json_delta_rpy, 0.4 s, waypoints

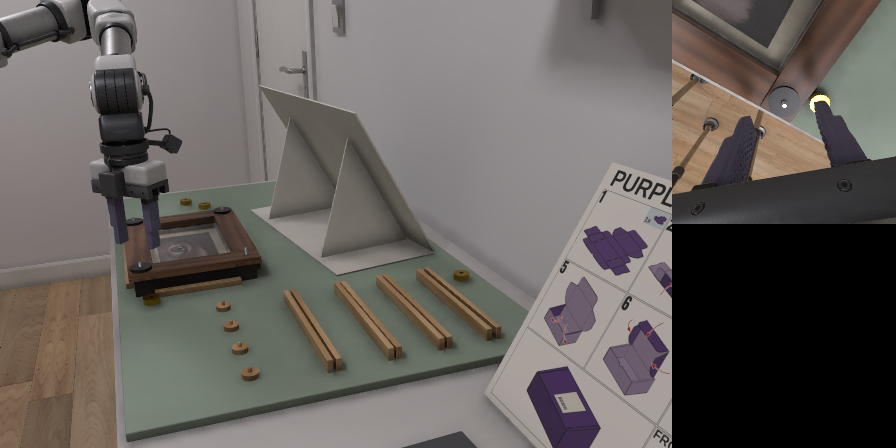R 465 -228 105, 0 0 -100, 39 -92 0, 54. Base. Camera 61 -1201 456, 60 73 -32, 76 -65 -4

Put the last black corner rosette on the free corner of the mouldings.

{"arm": {"position": {"x": 0.1, "y": 0.0, "z": 0.0}}, "base": {"forward": 9.9, "left": 15.2, "turn_left": -1.3}}
